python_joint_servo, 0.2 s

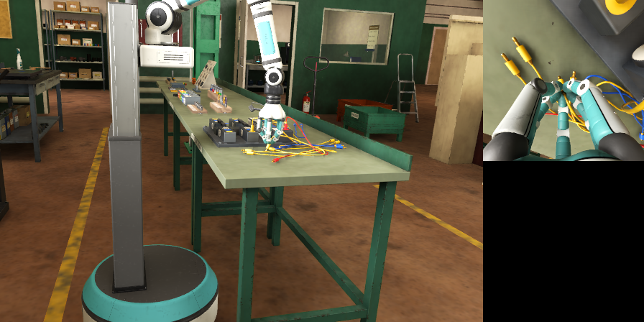R joints 26 53 112 1 15 -15, 465 -194 907, 0 0 -100, 98 -21 0, 7, tips 0 -15 147, 12 -6 147, 8 8 148, -5 7 147, -9 -6 146. Torso joints 893. Base. Camera -78 -1717 1259, 26 93 -26, 97 -26 4
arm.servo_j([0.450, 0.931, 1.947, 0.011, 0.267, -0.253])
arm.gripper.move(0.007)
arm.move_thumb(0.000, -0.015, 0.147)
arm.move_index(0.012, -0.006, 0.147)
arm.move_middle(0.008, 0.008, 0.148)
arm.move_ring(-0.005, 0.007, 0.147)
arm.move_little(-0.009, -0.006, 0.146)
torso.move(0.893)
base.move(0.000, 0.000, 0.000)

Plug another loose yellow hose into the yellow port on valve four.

arm.servo_j([0.450, 0.920, 1.953, 0.010, 0.271, -0.253])
arm.gripper.move(0.000)
arm.move_thumb(0.000, -0.010, 0.147)
arm.move_index(0.008, -0.002, 0.144)
arm.move_middle(0.002, 0.002, 0.144)
arm.move_ring(-0.005, 0.007, 0.146)
arm.move_little(-0.007, -0.002, 0.144)
